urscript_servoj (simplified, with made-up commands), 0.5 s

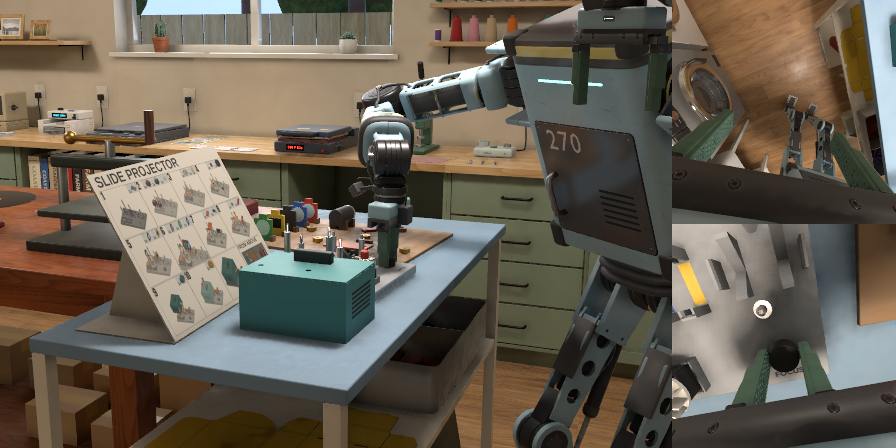R joints 89 58 -93 124 67 -79 -60, 373 -253 841, 2 -2 -100, -78 -62 0, 33. L joints 143 67 -86 122 -59 111 -110, 333 313 1198, 0 0 -100, 15 -99 0, 110. Torso joints 457. Base. Camera 1175 1206 1282, -42 -88 -22, -90 43 0
right: servoj([1.5527, 1.0103, -1.6307, 2.1646, 1.1690, -1.3861, -1.0408])
right: rq_move(179)
left: servoj([2.5020, 1.1771, -1.5009, 2.1361, -1.0309, 1.9392, -1.9215])
left: rq_move(0)
set_torso([0.457])
set_base([0.000, 0.000, 0.0000])

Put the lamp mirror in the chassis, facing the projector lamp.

right: servoj([1.5705, 1.0183, -1.6150, 2.1819, 1.1945, -1.4087, -1.0402])
right: rq_move(164)
